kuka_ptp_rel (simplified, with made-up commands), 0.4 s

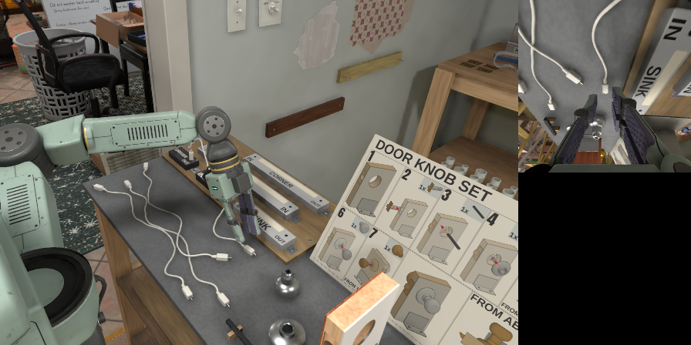R joints -85 104 81 112 54 79 -124, 634 103 60, 5 -40 -92, 99 11 0, 24. Torso joints 567. Base. Camera 220 -404 659, 55 62 -56, 77 -64 4

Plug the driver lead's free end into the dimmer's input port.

PTP_REL {A1 -3.19, A2 -8.84, A3 2.20, A4 -1.17, A5 -2.32, A6 -2.85, A7 5.17}
